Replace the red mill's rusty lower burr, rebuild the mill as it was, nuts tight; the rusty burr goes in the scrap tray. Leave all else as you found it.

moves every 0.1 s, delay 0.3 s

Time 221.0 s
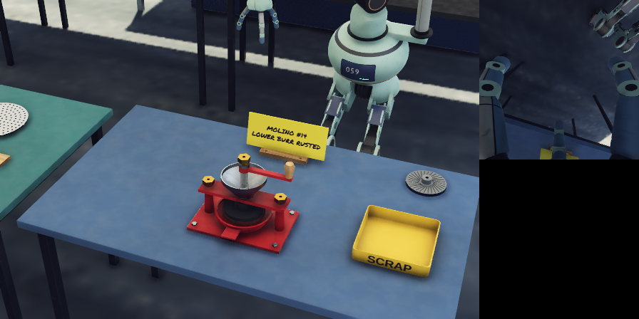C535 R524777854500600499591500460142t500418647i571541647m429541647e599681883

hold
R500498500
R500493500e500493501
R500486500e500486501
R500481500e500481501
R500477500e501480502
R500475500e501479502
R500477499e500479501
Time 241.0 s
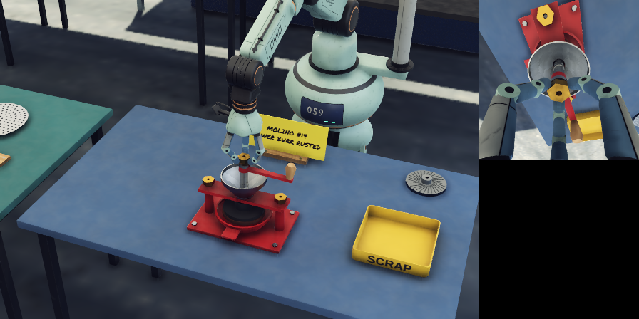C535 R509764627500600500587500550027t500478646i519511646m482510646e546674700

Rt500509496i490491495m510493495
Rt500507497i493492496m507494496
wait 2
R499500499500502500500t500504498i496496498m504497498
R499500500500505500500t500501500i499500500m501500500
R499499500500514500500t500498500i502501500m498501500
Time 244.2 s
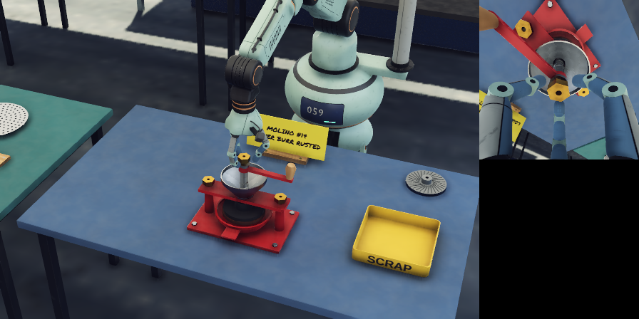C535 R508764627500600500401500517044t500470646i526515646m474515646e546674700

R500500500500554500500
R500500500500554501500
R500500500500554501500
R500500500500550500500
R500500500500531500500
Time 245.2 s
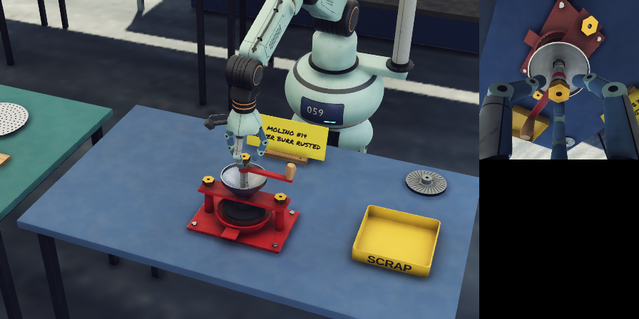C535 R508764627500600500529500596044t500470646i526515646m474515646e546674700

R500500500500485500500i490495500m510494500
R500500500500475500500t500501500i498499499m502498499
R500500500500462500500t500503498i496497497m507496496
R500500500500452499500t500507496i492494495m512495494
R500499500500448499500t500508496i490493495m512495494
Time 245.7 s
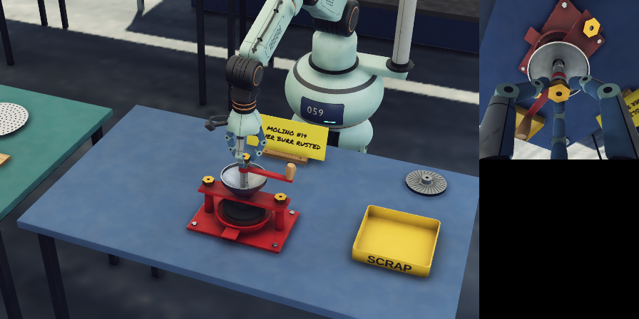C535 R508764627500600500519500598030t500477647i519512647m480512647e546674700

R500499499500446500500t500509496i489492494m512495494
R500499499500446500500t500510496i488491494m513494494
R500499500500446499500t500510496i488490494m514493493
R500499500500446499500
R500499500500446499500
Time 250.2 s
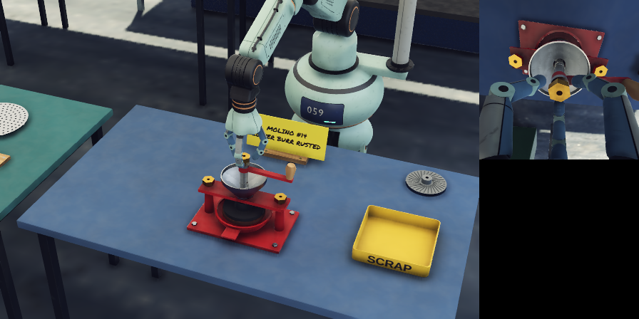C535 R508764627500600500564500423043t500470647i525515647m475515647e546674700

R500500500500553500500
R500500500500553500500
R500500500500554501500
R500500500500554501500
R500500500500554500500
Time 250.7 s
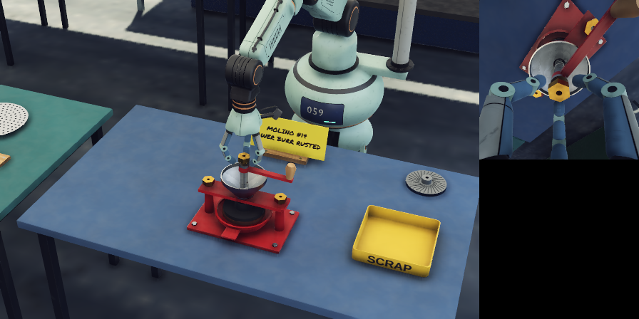C535 R508764627500600500469500405044t500470647i526515647m474515647e546674700

R500500500500554500500
R500500500500554501500
R500500500500555501500
R500500500499554500500
R500500500499554500500
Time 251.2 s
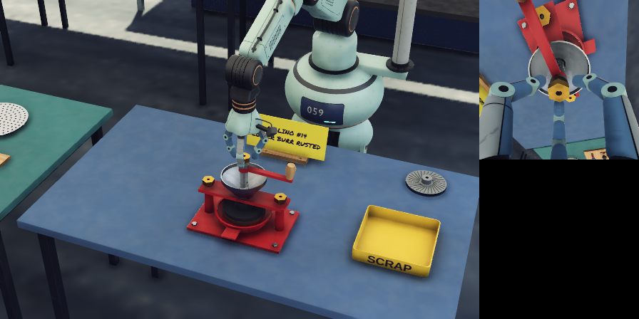C535 R508764627500600500403500476044t500470647i526515647m474515647e546675700

R500500500500554501500
R500500500500553501500
R500500500500554500500
R500500500500554500500
R500500500500554500500
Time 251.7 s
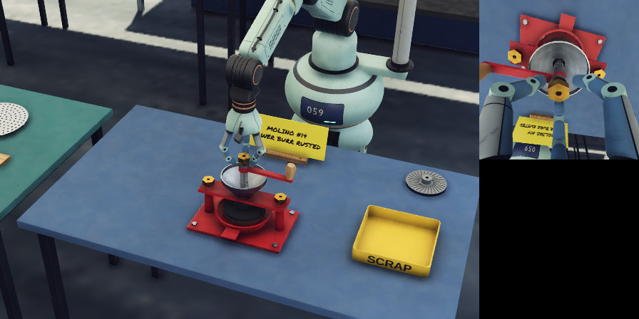C535 R508764627500600500429500570044t500470647i526515647m474515647e546674700

R500500500500550501500
R500500500500532501500
R500500500500511500500
hold
R500500500
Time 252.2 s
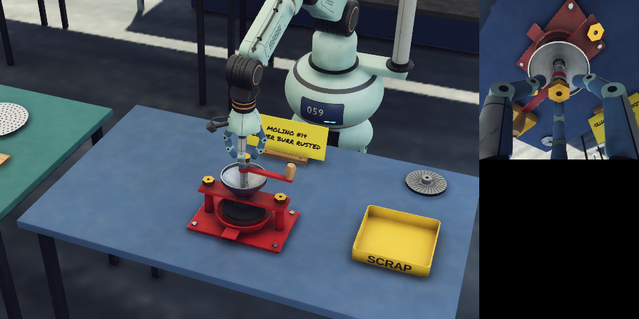C535 R508764627500600500520500598044t500470647i526515647m474515647e546674700

R500500500500499500500t500507500i494496500m506497500
R500500500500498500500t500513500i489493500m511494500
R500500500500495500500t500502499i497498499m503498499
R500500500500486500500t500506497i491495496m508495496
R500500500500475500500t500510495i488493493m513492493
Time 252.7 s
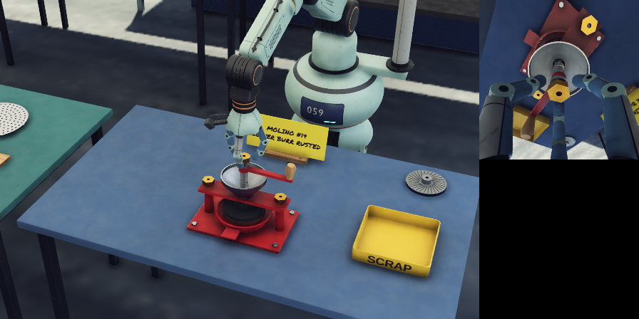C535 R508764627500600500529500596042t500471647i525515647m475514647e546674700

R500499500500462500500t500514495i484491492m517491492
R500499500500451500500t500510497i488492494m514494494
R500499500500448499500t500507497i490493495m513495495
R500499500500447499500t500509496i488492494m514495494
R500499500500446500500t500510496i486491493m516494493
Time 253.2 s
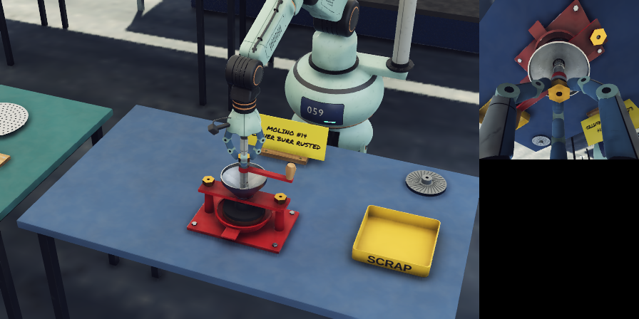C535 R508764627500600500491500600027t500479646i518511646m480510646e546674700

R500499500500445500500t500511495m517493492
R500499500500446500500
R499499500500446500500
R500499500500446499500
R500499500500445499500
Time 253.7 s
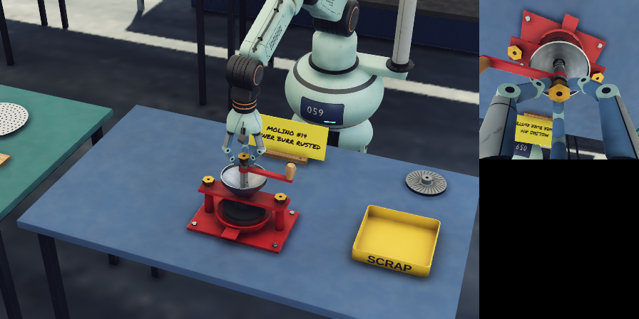C535 R509764627500600500412500547027t500479646i518511646m480510646e546674700

R499499500500447500500
R500499500500446500500
R500499500500446500500
R500499500500445500500
R500499500500445500500i486491492m517494492
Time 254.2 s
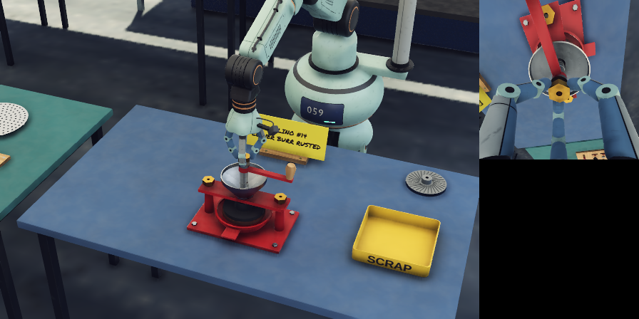C535 R508764627500600500413500450027t500479646i518511646m481510646e546674700

R500499500501447500500
R500499500501446500500
R500499500500445499500
R500499500500447499500
R500499500500446500500
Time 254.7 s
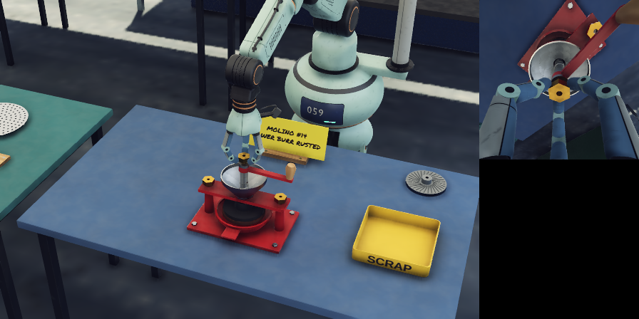C535 R508764627500600500497500400027t500479646i519511646m481510646e546674700

R500499500500445500500
R500499500500446500500
R500499500500447500500
R500499500500446500500
R500499500500446500500
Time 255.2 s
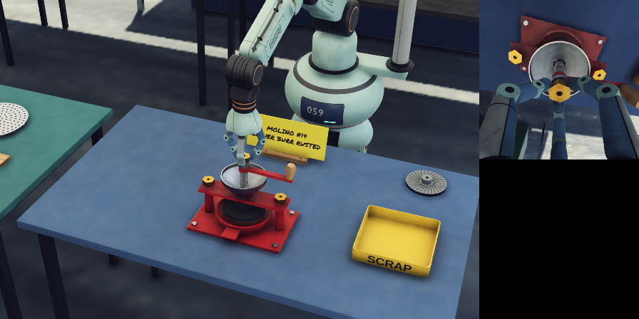C535 R508764627500600500584500445027t500479646i519511646m481510646e546674700

R500499500500445500500
R500499500500446500500
R500499501500450499500
R500499501500469500500
hold
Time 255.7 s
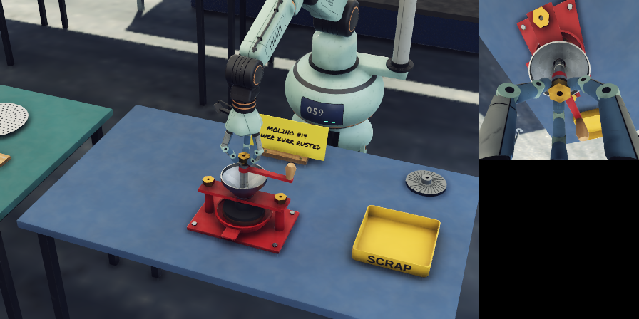C535 R508764627500600500591500541027t500479646i519511646m481511646e546674700

hold
Rt500506497i490494495m512497495
Rt500505498i492496497m509498497
R500499500500502500500t500502499i497498499m503499499
R500499500500505500500t500499500i501500500m499500500
R500499501500514500500t500497500i502501500m497501500
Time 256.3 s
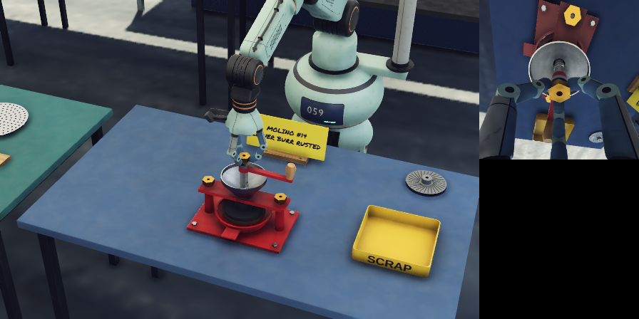C535 R508764627500600500561500579027t500479646i519511646m481511646e546674700

R500500501500525500500t500495500i504503500m496502500
R500500500500537500500t500494500i505504500m494503500
R500500500500547500500t500495500m496503500
R500500500500550500500
R500500500500551500500
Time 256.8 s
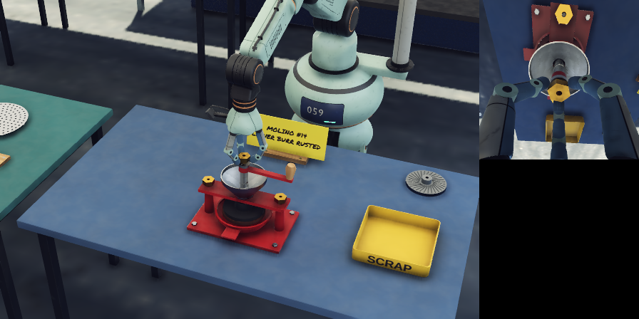C535 R508763627500600500577500564033t500475646i521512646m478512646e546674700

R500500500500551500500
R500500500500552500500
R500500500500553500500
R500500500500551500500
R500500500500552500500
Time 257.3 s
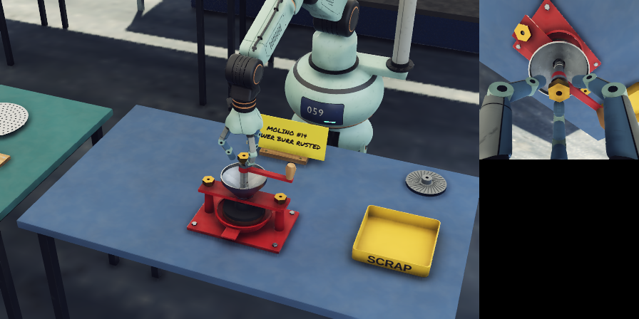C535 R508763627500600500598500478043t500470646i525515646m474515646e546674700

R500500500500551500500
R500500500500552500500
R500500500501552500500
R500500500501551500500
R500500499500552501500
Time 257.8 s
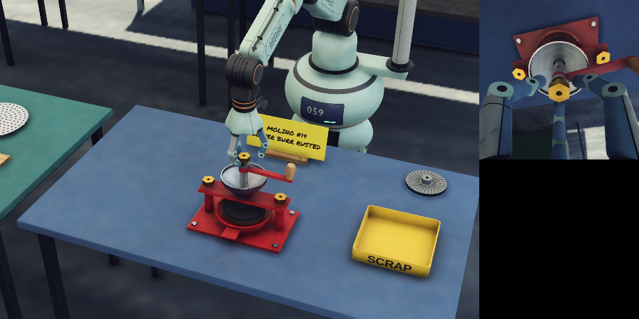C535 R508763627500600500537500407043t500470646i525515646m474515646e546674700

R500500500500552501500
R500500500500552500500
R500500500499551500500
R500500500500552501500
R500500500500551501500
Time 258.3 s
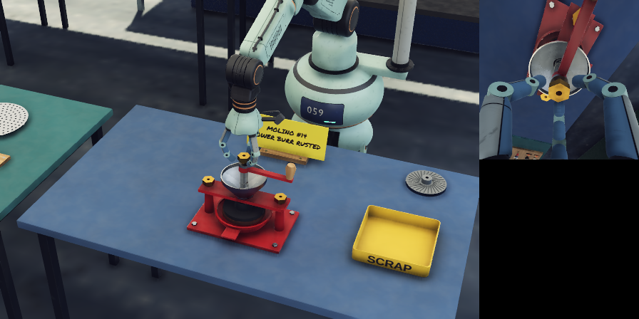C535 R508763627500600500443500418043t500470646i525515646m474515646e546674700

R500500500500552500500
R500499500500552500500
R500500500500551501500
R500500500500551501500
R500500500499552500500
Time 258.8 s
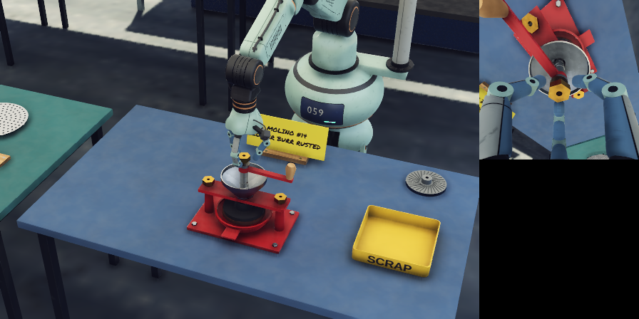C535 R509763627500600500400500501043t500470646i525515646m474515646e546674700

R500500500499552500500
R500500500500552500500
R500500500501552501500
R500500500500548501500
R500500500500530500500
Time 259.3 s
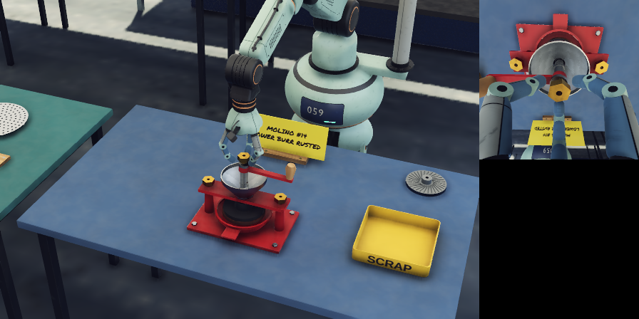C535 R508763627500600500443500582043t500470646i525515646m474515646e546674700

hold
R500500500500502500500
hold
R500500500
Rt500504500i496497500m505497500
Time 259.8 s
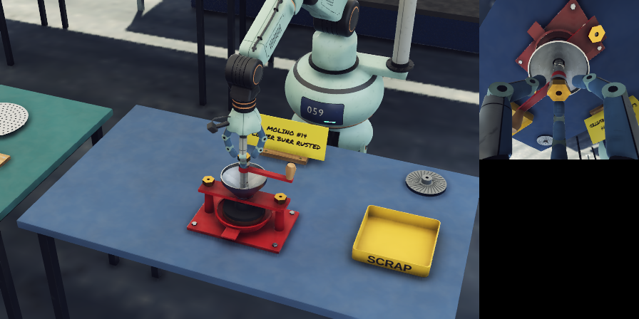C535 R508763627500600500506500600043t500470646i525515646m474515646e546674700

Rt500510500i491494500m510494500
Rt500510500i491494500
Rt500505501i497498500m501500500
Rt500502499i497498498m504498498
Rt500506496i491495495m510494494
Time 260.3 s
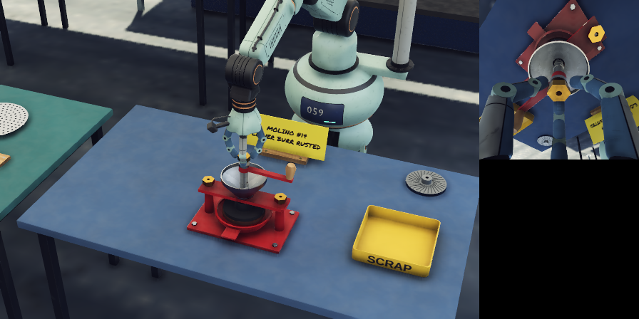C535 R508763627500600500506500600032t500476646i521512646m480512647e546674700

R500501500500499500500t500507496m511493494
R500500500500494500500t500509496i489494495m512493494
R500499500500486500500t500509497m512493495
R500499500500470500500
R500499500500455500500i490494496
R500499500500448500500
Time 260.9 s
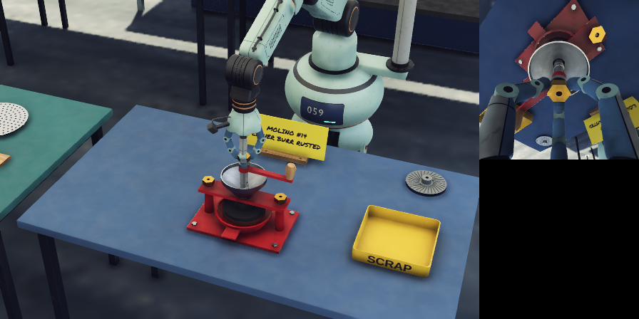C535 R508764627500600500503500600028t500477646i519511646m481510646e546674700

R500500500500447499500t500510496i489493495m514493494
R500500500500447499500t500511496i487492494m515492493
R500499500500447500500t500513495i485490493m517491492
R500499500500446500500
R500500500500447500500m517492492
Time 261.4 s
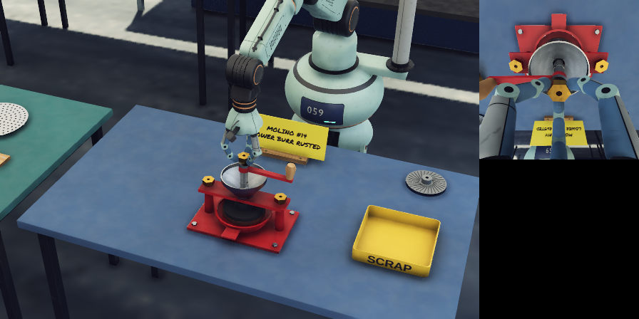C535 R508764627500600500430500572028t500478646i518511646m481510646e546674700

R500500500500447499500
R500500500500447499500
R500500500500447500500
R500500500500447500500
R500500500501448500500
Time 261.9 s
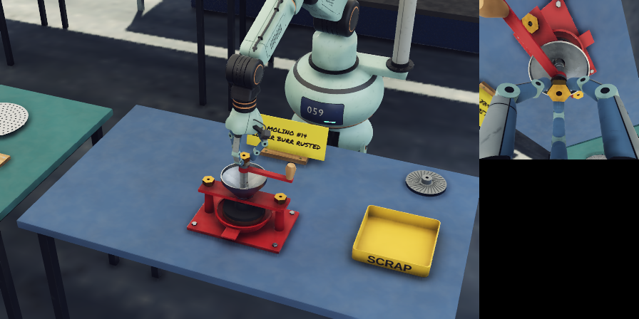C535 R509763627500600500402500480027t500478646i518511646m481510646e546674700

R500500500501446500500
R500500500500446499500
R500500500500447499500
R500500500500446500500
R500500500500447500500
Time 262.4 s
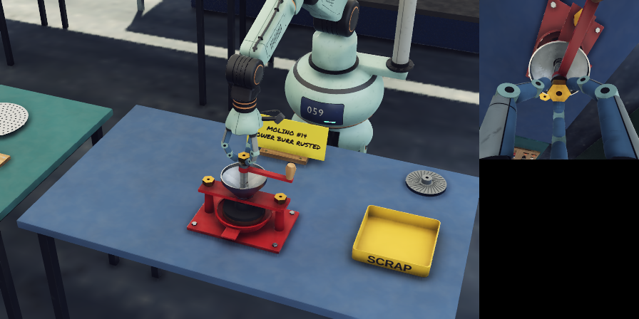C535 R509763627500600500463500407027t500478646i518510646m481510646e546674700

R500500500500447500500
R500500500500446500500
R500500500501447500500
R500500500501447500500
R500500500500447500500
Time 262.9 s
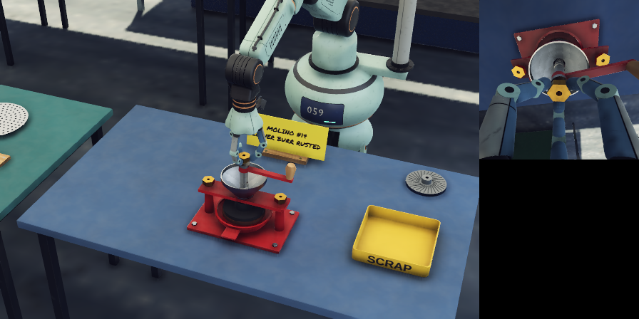C535 R508763627500600500558500419027t500478646i518510646m481510646e546674700

R500500500500447499500
R500500500500447499500
R500499500500450500500
R500497500500469500500
R500494500500489500500
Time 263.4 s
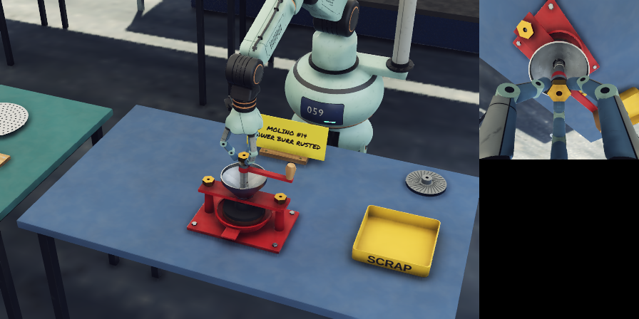C535 R509763627500600500600500505027t500478646i518510646m482511646e546674700

R500491500t500511495i487492493m513492493
R500489500t500509496i490494494m511493495
R500489500i489493494
R500491500t500511496i487492494m513492494
R500495500t500512495i485491493m515491493
